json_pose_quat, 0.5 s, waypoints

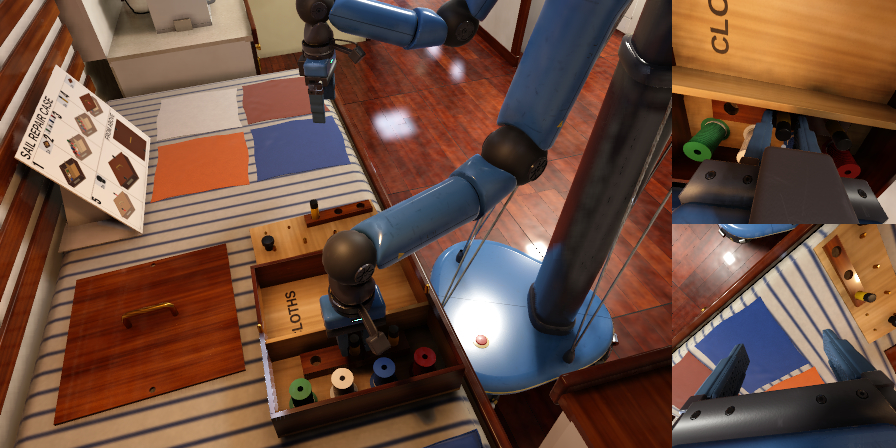R 532 3 936, 0 0 -100, 0 100 0, 94. L 372 514 785, 1 0 -100, -90 -43 0, 30. Base. Camera 271 922 1484, 19 -69 -70, -98 -21 -7
{"right": {"position": [0.532, 0.003, 0.936], "rotation": [0.000, 0.000, -1.000, 0.000], "gripper": 0.094}, "left": {"position": [0.372, 0.514, 0.785], "rotation": [0.001, -0.844, 0.536, -0.003], "gripper": 0.030}, "base": [0.000, 0.000, 0.000]}

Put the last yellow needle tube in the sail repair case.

{"right": {"position": [0.532, 0.003, 0.937]}, "left": {"position": [0.385, 0.487, 0.842]}}
